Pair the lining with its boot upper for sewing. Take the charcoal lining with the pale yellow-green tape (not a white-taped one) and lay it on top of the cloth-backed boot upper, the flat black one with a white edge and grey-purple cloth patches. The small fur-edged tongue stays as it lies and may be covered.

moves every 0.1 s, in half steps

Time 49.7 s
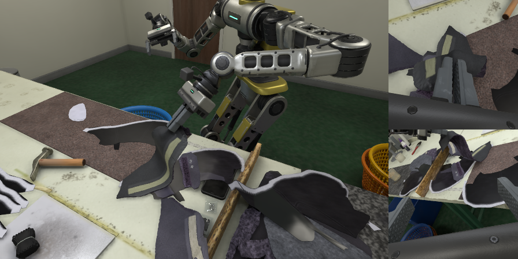C536 R468575497516529406405532494110e497602592 L488597381437572471458500591005e592546389

L562562523505500493500
L562558523502500494500
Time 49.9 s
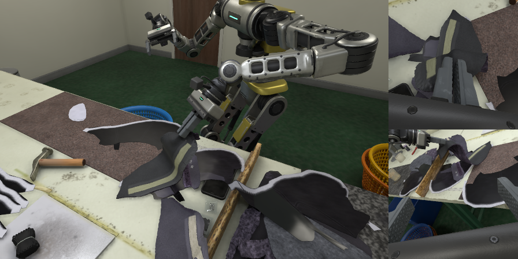C536 R468575496516529406405532494110e497602592 L495603383438574472458500591005e597545390

L563556524503500492500
L563556524503500492500e535492512
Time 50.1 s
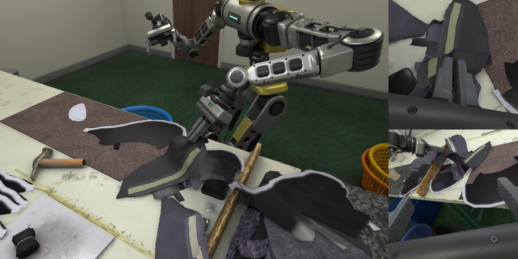C536 R468575497516529406405532494110e497602592 L502609386441576472458500591005e601543392

L563556524503500492500
L563554524505500493500
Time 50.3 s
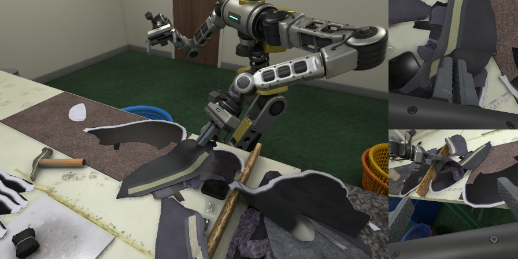C536 R468575497516529406405532494110e497602592 L509615389442577473458500591005e604542393

L563556524505500493500
L555552523502500494500
